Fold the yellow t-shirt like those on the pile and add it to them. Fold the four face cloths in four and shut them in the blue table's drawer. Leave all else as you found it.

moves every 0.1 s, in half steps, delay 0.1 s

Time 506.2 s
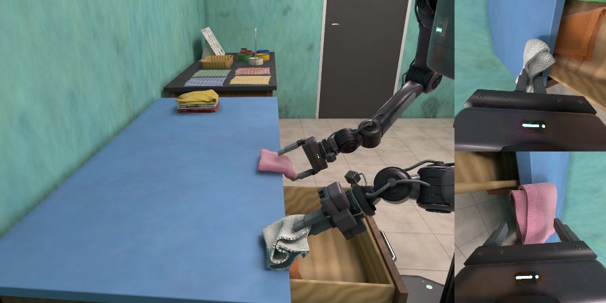C524 R544632513411545510455411506098e664564538 L534616402418556510556583493012e633547336

R491498500 L503492501498500497500
R489498501 L503492501
R489500501 L503492501500500496500
R491500500 L503492501
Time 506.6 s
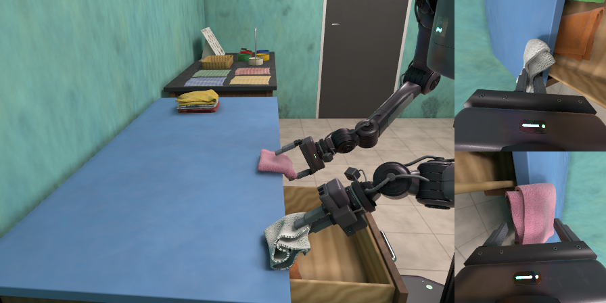C524 R542632513411545510456411505098e662565537 L535614402419558510558581493012e632547335

R491498500 L503492501500500496500
R491498500 L503494501
R489498501 L503492501500500496500
R492500502 L503492501
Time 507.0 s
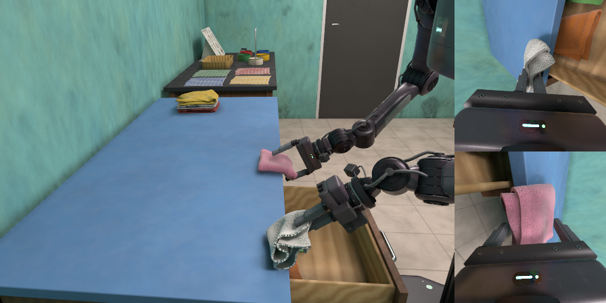C524 R539632513411545510455411506098e660566537 L535613402421560510560580493012e632545334

R492500502 L503492501500500496500
R491500500 L503492501
R491498500500500500492 L503492501500500496500
R498496501 L504492503500500496500
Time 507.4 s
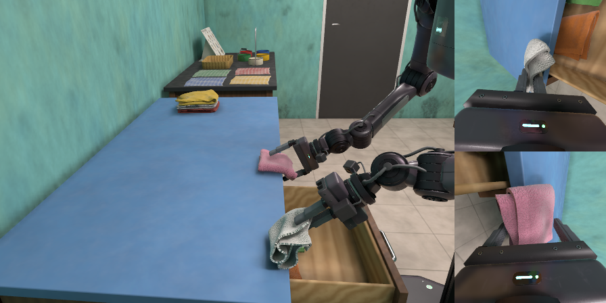C524 R537632514411545510455411506098e659566536 L535611402422562509562578493012e631544334

R507494501 L505488502500500496500e492490493
R512492500 L505488502499500494500e491488491
R512492500500500500488 L505490502499500494500
R511494499 L504490500501500493500
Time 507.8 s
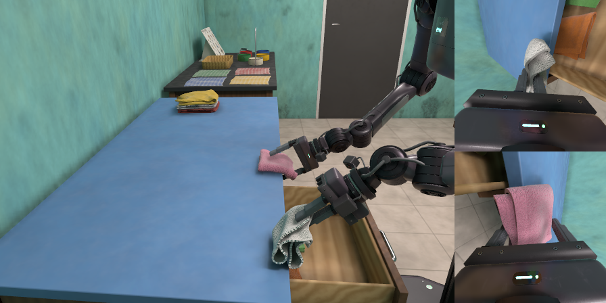C524 R538631514411545510455411506083e660565537 L535609402424565509564576492012e630542332

R511494499 L503490501501500493500
R512494500 L504490503499500494500
R512494500500500500479 L504490503499500494500
R512492500 L505492502499500494500
